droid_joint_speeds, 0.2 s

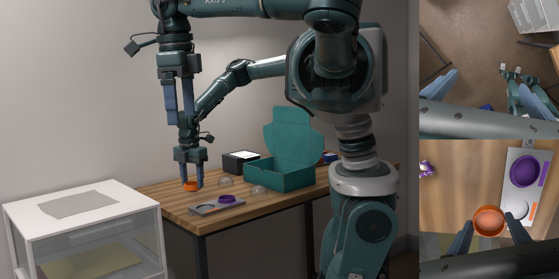R joints 86 25 -113 85 -93 65 0, 486 -113 81, 1 -1 -100, -89 46 -1, 58. L joints 4 112 8 109 115 -94 21, 347 428 385, 0 0 -100, 0 -100 0, 110. Torso joints 488. Base. Camera 105 1278 501, 22 -96 -19, -98 -20 -8

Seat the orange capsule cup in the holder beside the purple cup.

[-0.11, -0.21, -0.06, 0.37, -0.29, -0.04, 1.64, 0.51, -0.01, 0.01, 0.01, 0.00, 0.01, 0.00, 0.01, 0.00, 0.000, 0.000, 0.000, 0.00]
